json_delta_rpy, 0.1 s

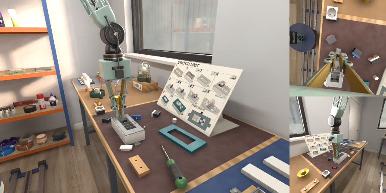R 643 -25 72, 0 0 -100, 100 -1 0, 13. Base. Camera 412 -710 390, 45 83 -33, 87 -49 -3

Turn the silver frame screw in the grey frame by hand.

{"arm": {"position": {"x": 2.7, "y": -7.2, "z": 0.2}, "grip": 0.07}}
